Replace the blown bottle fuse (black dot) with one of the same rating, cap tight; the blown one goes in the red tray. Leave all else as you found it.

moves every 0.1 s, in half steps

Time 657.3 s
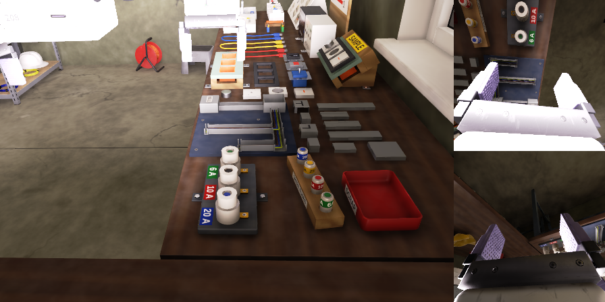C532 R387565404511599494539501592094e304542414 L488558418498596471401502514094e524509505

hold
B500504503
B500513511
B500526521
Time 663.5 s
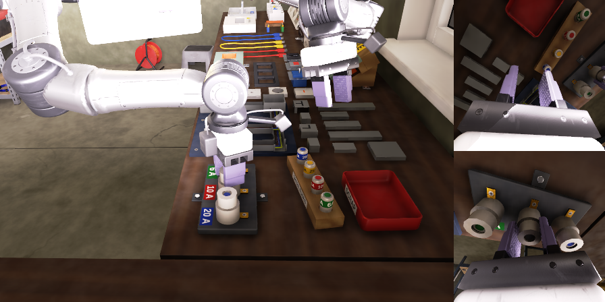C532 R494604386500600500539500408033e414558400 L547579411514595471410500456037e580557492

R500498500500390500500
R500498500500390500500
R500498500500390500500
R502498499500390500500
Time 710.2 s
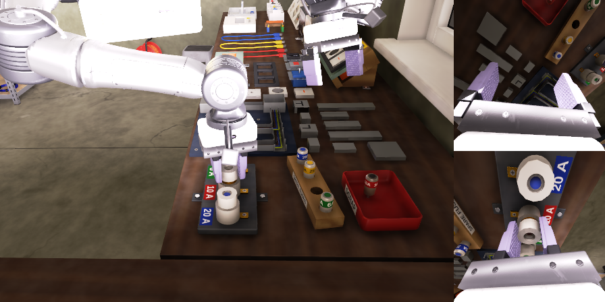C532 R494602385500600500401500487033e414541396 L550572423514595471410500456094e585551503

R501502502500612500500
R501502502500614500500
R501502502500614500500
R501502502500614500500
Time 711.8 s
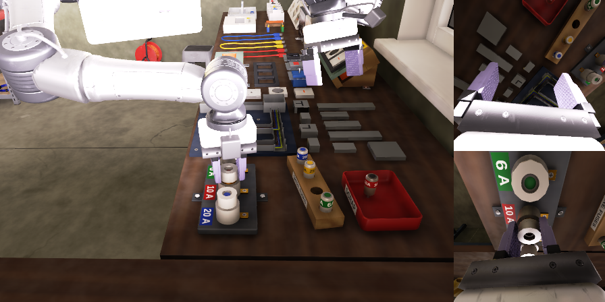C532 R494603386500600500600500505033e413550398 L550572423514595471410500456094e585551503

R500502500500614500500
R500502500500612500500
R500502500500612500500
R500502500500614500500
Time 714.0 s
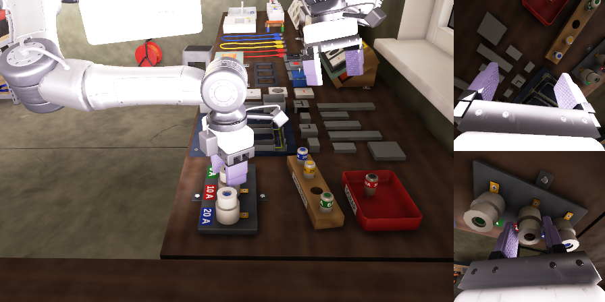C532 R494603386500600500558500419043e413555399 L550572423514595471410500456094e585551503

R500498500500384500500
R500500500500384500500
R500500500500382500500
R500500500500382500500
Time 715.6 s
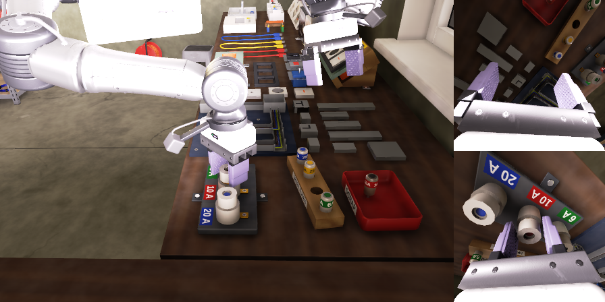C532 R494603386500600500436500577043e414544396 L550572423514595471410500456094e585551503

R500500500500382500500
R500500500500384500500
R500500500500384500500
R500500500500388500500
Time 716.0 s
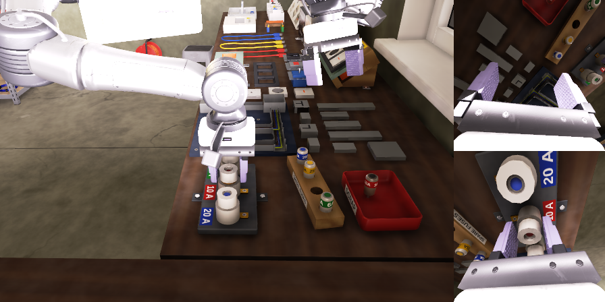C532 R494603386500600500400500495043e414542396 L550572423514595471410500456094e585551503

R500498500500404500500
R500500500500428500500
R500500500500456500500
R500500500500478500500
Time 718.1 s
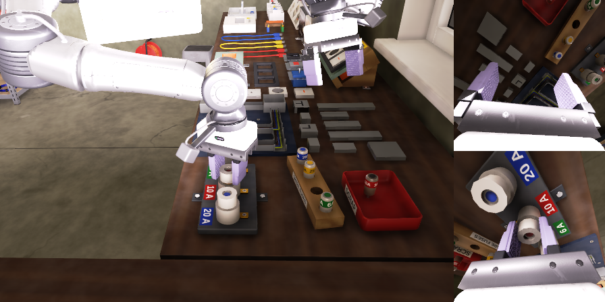C532 R494603386500600500417500555033e414543396 L550572423514595471410500456094e585551503

R500500500500614500500
R501500502500614500500
R501500502500614500500
R501500502500614500500
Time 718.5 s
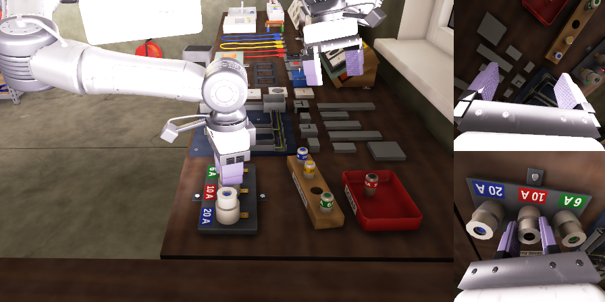C532 R494603386500600500483500599033e414545396 L550572423514595471410500456094e585551503

R501500502500616500500
R501500502500614500500e497518504
R501500502500614500500
R501500502500614500500
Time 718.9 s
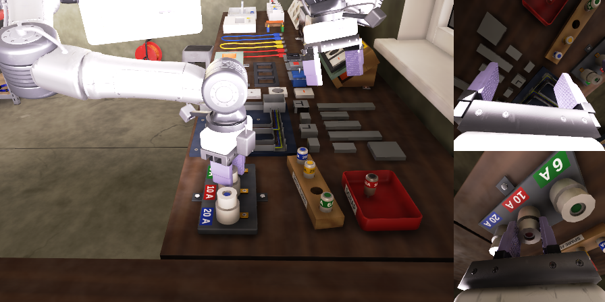C532 R494603386500600500552500586033e413548397 L550572423514595471410500456094e585551503

R501500502500614500500
R501500502500614500500
R501500502500616500500
R501500502500614500500
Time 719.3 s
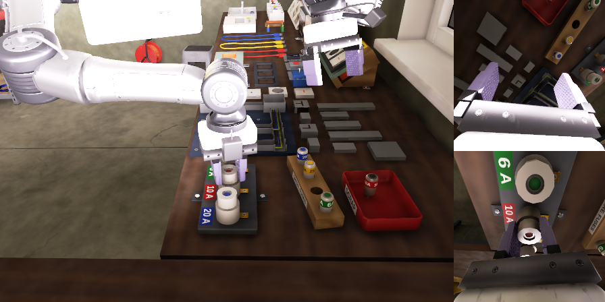C532 R494604386500600500598500521033e413550398 L550572423514595471410500456094e585551503

R501500502500614500500
R501500502500614500500
R501502502500612500500
R501500502500592500500
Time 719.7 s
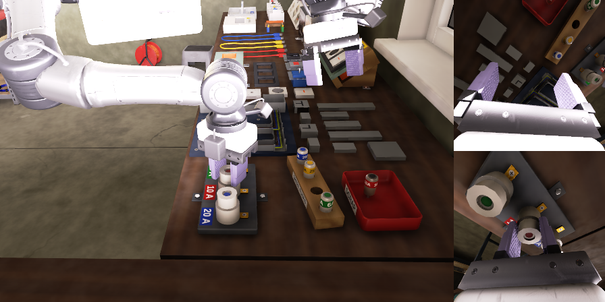C532 R494604386500600500578500438033e413553398 L550572423514595471410500456094e585551503

R501500502500570500500
R501500502500548500500
R500500500500536500500
R499500498500522500500
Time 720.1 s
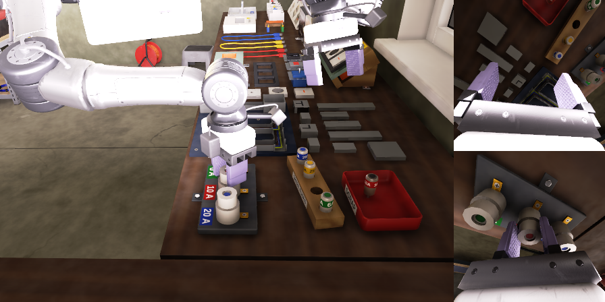C532 R494604386500600500556500417035e413555399 L550572423514595471410500456094e585551503

R499500498500512500500
hold
hold
R499500498500528500500
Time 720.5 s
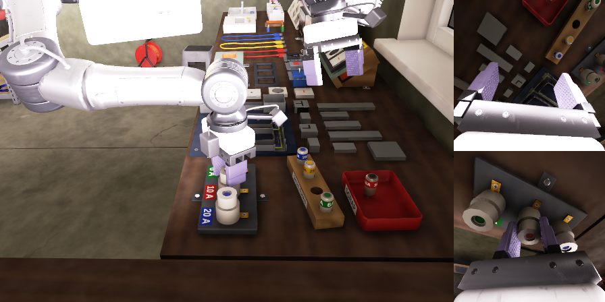C532 R494604386500600500553500415034e413555399 L550572423514595471410500456094e585551503

R499500498500548500500
R500500500500540500500
hold
hold
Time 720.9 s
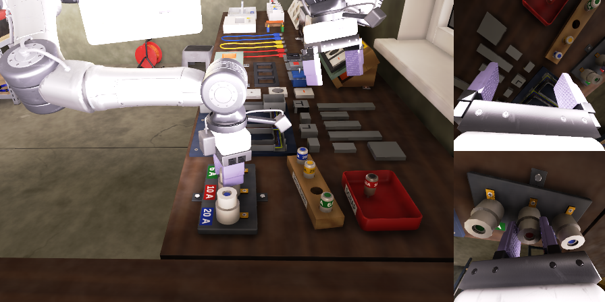C532 R494604386500600500534500406034e413556399 L550572423514595471410500456094e585551503

hold
R500500500500500500518
hold
hold
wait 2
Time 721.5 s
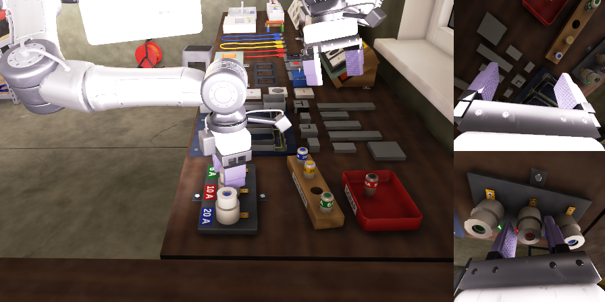C532 R494604386500600500534500406052e413556399 L550572423514595471410500456094e585551503

hold
R500488500
R500468500
R496444500500498500500
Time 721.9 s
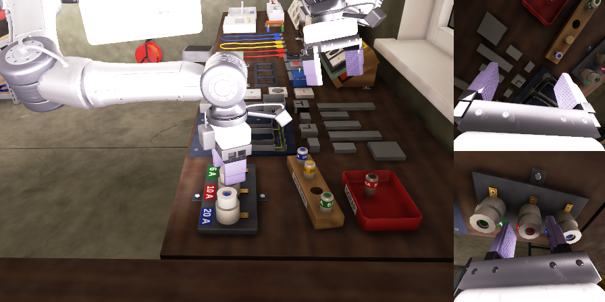C532 R494599386500600500534500406052e413555399 L550572423514595471410500456094e585551503

R487426498497494499500
R466426496494484497500
R435438494487472493500
R409454493485462493540
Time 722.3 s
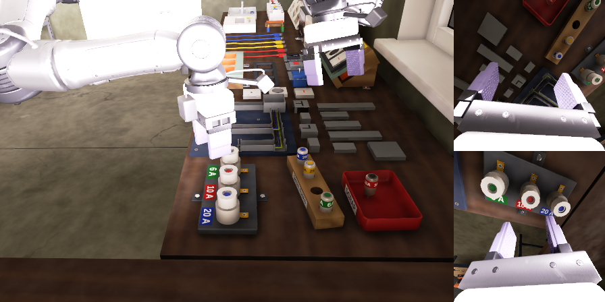C532 R485585385504600493547492412052e404548394 L550572423514595471410500456094e585551503

R399460491482458492540
R401462490481456494540
R402462492479456495540
R405464493477458496533
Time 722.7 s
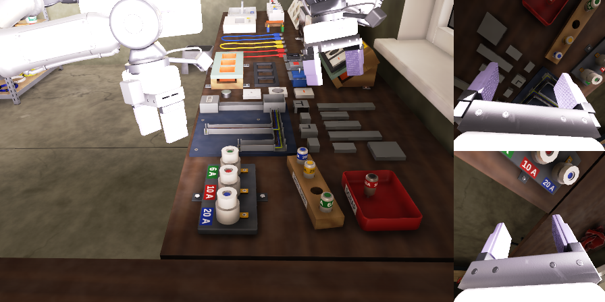C532 R464577383512597482571478433075e380544391 L550572423514595471410500456094e585551503

R409468493478460498500
R424472494482466501500
R445480496487476500500
R469488497493486499500
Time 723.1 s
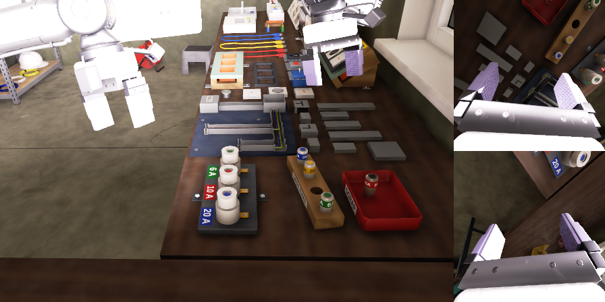C532 R450572382518595473583471453094e362540393 L549572423514595471410500456094e585551503

hold
hold
hold
R500500500
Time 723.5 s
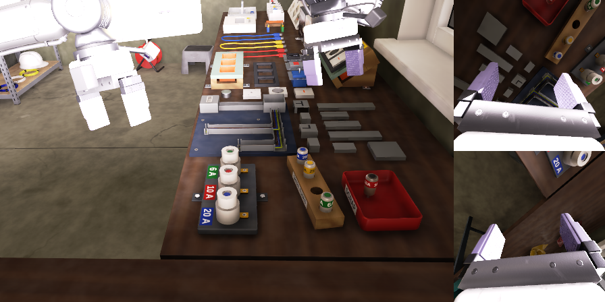C532 R449572382518595473584471454094e360540393 L550572423514595471410500456094e585551503

hold
hold
hold
hold
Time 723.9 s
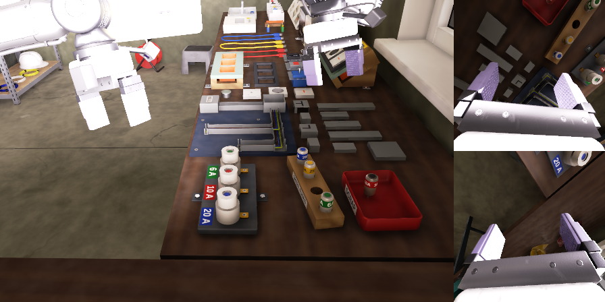C532 R449572382518595473584471454094e360540393 L550572423514595471410500456094e585551503

hold
hold
hold
hold
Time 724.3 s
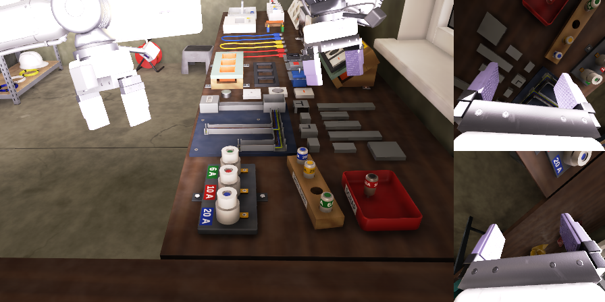C532 R449572382518595473584471454094e360540393 L550572423514595471410500456094e585551503

done
